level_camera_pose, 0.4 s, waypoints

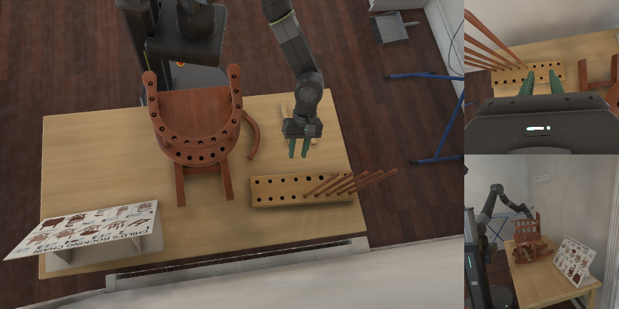R 278 984 329, 3 82 -58, -100 0 -6, 30. Base. Camera 1303, 7 95 31, 100 -7 0
R570746332503582442400500494030 B500500500

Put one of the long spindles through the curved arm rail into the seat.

R593772322502576435400500496030
